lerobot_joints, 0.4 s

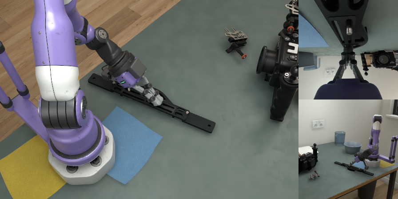R joints -42 27 141 46 28 100, 213 -38 35, 19 -69 -70, 97 26 0, 0. Camera -123 -342 709, 40 39 -83, 67 -74 -2
{"j1.pos": -42.2, "j2.pos": 26.8, "j3.pos": 140.7, "j4.pos": 46.4, "j5.pos": 28.1, "j6.pos": 99.9, "grip.pos": 0}

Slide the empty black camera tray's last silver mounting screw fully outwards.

{"j1.pos": -37.0, "j2.pos": 26.6, "j3.pos": 141.9, "j4.pos": 46.9, "j5.pos": 23.8, "j6.pos": 96.8, "grip.pos": 0}
